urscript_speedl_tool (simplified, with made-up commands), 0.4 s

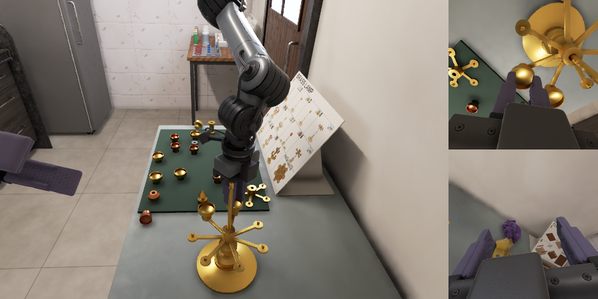R -167 167 212, 98 17 -10, 7 -79 -61, 94. L 38 449 484, 0 100 0, -73 0 -69, 23. Base. Camera 597, 2 55 84, 100 -3 0

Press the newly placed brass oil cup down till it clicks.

right: speedl(in_tool([0.000, 0.000, 0.000, 0.00, 0.00, 0.00]), a=5)
right: rq_move(0)
left: speedl(in_tool([0.000, 0.000, 0.020, 0.00, 0.00, 0.00]), a=5)
left: rq_move(197)
set_base([0.000, 0.000, 0.000])
